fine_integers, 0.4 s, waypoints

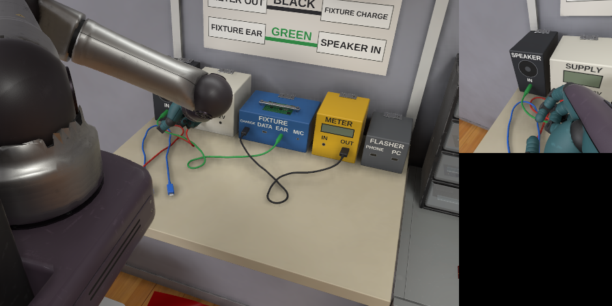R 535 67 83, 1 67 -74, 100 -2 0, 10, tips 17 29 107, 18 65 108, 7 44 74, -10 40 66, -22 39 59. Base. Camera -256 -306 579, 80 23 -55, 28 -96 1
53493,6706,8255,-18131,-17822,-6941,1028,1748,2902,10656,1777,6482,10780,664,4378,7407,-1031,4031,6616,-2171,3909,5947,0,0,0

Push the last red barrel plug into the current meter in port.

51140,7618,8261,-13514,-22539,-3966,1048,1700,2916,10655,1777,6485,10775,664,4376,7330,-1035,4044,6577,-2125,3958,5907,-6,2,1
